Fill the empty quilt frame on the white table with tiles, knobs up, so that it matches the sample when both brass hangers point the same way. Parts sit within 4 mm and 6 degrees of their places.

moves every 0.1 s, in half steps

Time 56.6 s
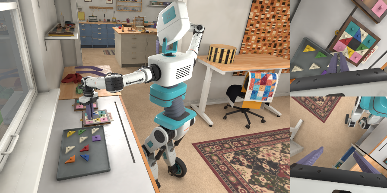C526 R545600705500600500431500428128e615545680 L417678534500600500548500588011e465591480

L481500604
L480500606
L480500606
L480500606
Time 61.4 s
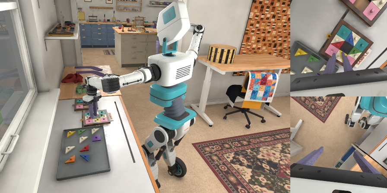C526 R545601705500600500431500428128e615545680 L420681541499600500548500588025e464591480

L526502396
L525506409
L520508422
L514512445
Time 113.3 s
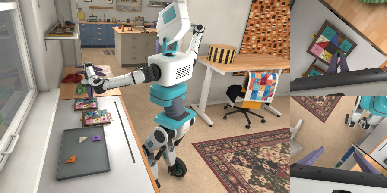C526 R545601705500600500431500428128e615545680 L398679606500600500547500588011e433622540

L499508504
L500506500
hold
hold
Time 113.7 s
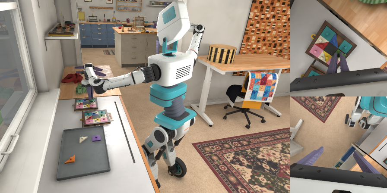C526 R545600705500600500431500428128e615545680 L398680607500600500547500588011e433622541

L500516500
L502530501
L502532501
L500524500500500500510
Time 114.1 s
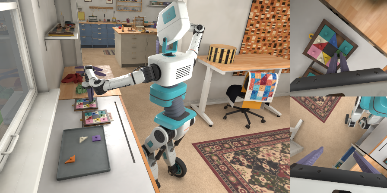C526 R544601705500600500431500428128e615545680 L398685607500600500547500588011e434624541

L500516500500500500506
L500508500
hold
hold
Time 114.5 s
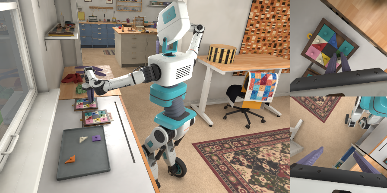C526 R545600705500600500431500428128e615545680 L398687607500600500547500588017e434625541

hold
hold
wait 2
L500486500
L501472498500500500508
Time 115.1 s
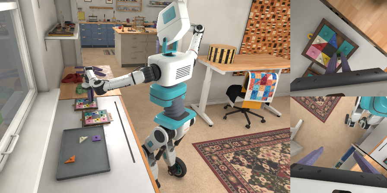C526 R544600705500600500431500428128e615545680 L398687607500600500547500588017e434624541

L502472490
L504482478
L506488455
L508492433
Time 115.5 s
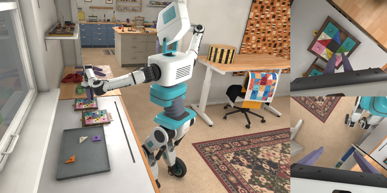C526 R544601705500600500431500428128e615545680 L399682600500600500547500588025e434622535

L512494411
L514496399
L516498393
L517500391
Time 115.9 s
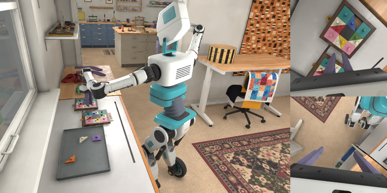C526 R544600705500600500431500428128e615545680 L402681578500600500547500588025e438618514

L515500390
L514498392
L514498392
L514500392
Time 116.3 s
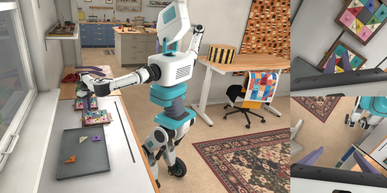C526 R545600705500600500431500428128e615545680 L406681554500600500547500588025e447605495

L514500392
L515500390
L515500390
L516500393e554438469
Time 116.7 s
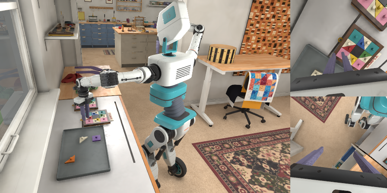C526 R545601705500600500431500428128e615545680 L409681530500600500547500588025e459587484

L516500393e552450475
L514498392e551456478
L515500390
L514502392
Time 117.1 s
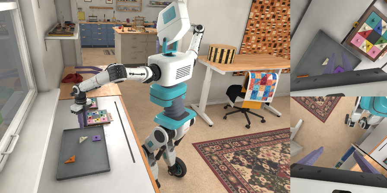C526 R545600705500600500431500428128e615545680 L412681510500600501547499588025e470577479

L512506404
L510508421
L508510445
L504512465
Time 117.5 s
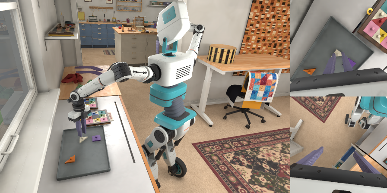C526 R545600705500600500431500428128e615545680 L414683492500600501547499588025e476575477

L502508484
hold
hold
L502500501
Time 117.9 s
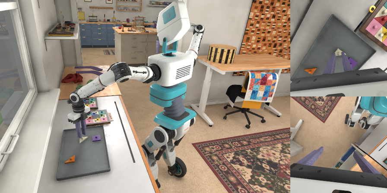C526 R545600705500600500431500428128e615545680 L414684490500600500547500588025e476575477

hold
L501506498
L500518500
L500524500
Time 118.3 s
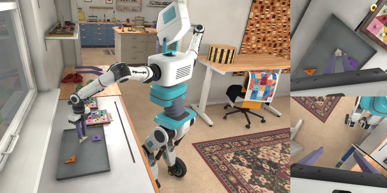C526 R545600705500600500431500428128e615545680 L415685490500600500547500588025e475575477

L500522500
L500514500499502502475
hold
L500502500500500500500
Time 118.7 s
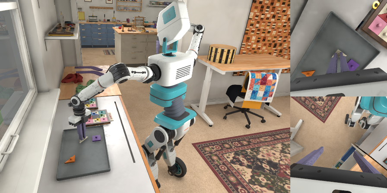C526 R545600705500600500431500428128e615545680 L415689490500600500548500588011e474576478

hold
hold
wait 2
L500486500
L501470503
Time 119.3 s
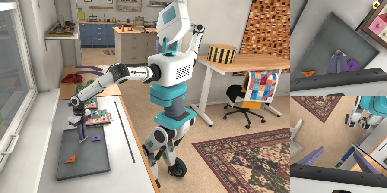C526 R544600705500600500431500428128e615545680 L414688490500600500547500588011e474576478

L498462510500506500500
L494466521500516500500e510496497
L490474543500526500500e498506499
L486482565500530500500
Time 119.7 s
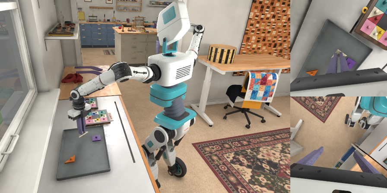C526 R545601705500600500431500428128e615545680 L413680495500600500557500582011e476575477

L481488587501534498500
L478494600501534498500
L477498607500534500500
L477500609500534500500
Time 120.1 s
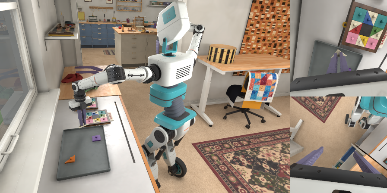C526 R544600705500600500431500428128e615545680 L410679513500600500574500568011e467580480

L476500606500534500500
L476500606502534501500
L476500606502534501500
L477500607500534500500
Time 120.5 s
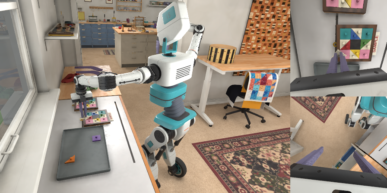C526 R545600705500600500431500428128e615545680 L404679539500600500590500543011e455594487

L477502607500534500500
L476502606501534503500
L476500606501534503500e452566578
L476500606500534500500e454554590
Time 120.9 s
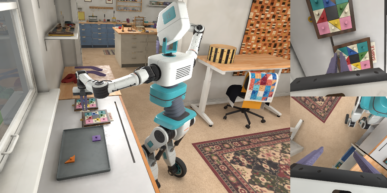C526 R544600704500600500431500428128e615545680 L399679563500600500598500519011e443611502

L476500606500534500500
L477502607499534502500
L477500607499534502500
L477500607501536503500
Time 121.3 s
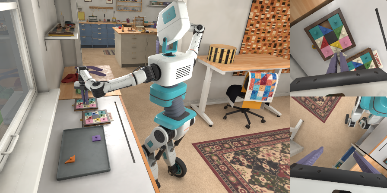C526 R545600705500600500431500428128e615545680 L394679586501600499600499493011e435619524

L476502606501536503500
L476502604502534501500
L480502595502534501500
L482502578501532503500
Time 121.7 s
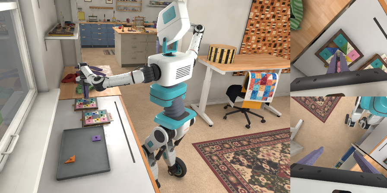C526 R544601705500600500431500428128e615545680 L389679608501600500594499467011e433619548

L486504555501528503500
L492506533501520503500
L494508515502510501500
L499508504
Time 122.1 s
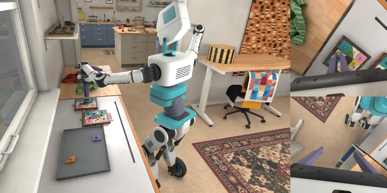C526 R545600705500600500431500428128e615545680 L387680616500600500588500452011e434618558

L500506500500500500500
hold
hold
hold
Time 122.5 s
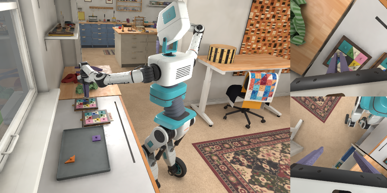C526 R545600705500600500431500428128e615545680 L387681617500600500588500452011e434618558

L499514497
L499528497
L498532499
L500526500500500500510
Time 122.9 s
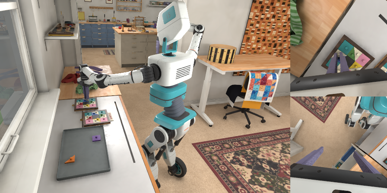C526 R544600705500600500431500428128e615545680 L387685616500600500588500452011e434620558

L500516500500500500506
L499508502
L499504502
hold
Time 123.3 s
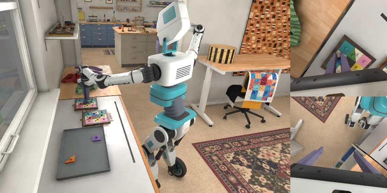C526 R544601705500600500431500428128e615545680 L387688616500600500588500452017e434621559

hold
hold
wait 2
L500482500
L501462498500500500540
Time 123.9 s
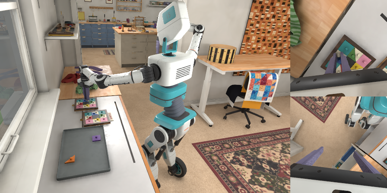C526 R544601705500600500431500428128e615545680 L387686616500600500588499453017e434620558

L506438496500500500540
L517426489500500500540
L535426481500500500540
L552436468500500500540
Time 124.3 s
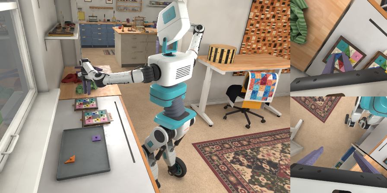C526 R545601705500600500431500428128e615545680 L391672614500600500588500452039e432616552

L567446459500500500531
L577456454e497490428
L574470457e499482434
L563482462e500474442
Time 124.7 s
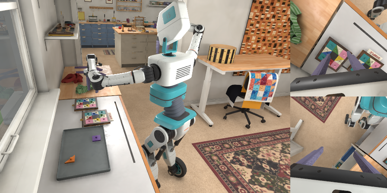C526 R545601705500600500431500428128e615545680 L406662605498600500588502452070e432614536

L544490474
L528492483
L514496492
L505500498499500497500
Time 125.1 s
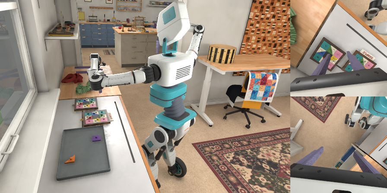C526 R545600705500600500431500428128e615545680 L412660601499600500588501452070e432611530

hold
hold
hold
hold
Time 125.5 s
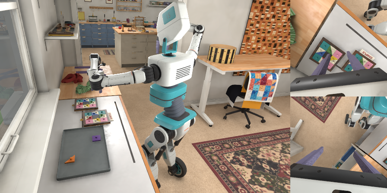C526 R545600705500600500431500428128e615545680 L412660601500600500588500452070e432611530

hold
hold
hold
hold
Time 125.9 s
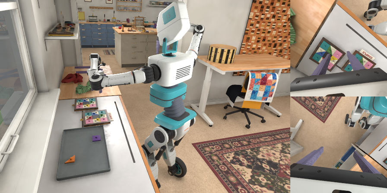C526 R545600705500600500431500428128e615545680 L412660601500600500588500452070e432611530

hold
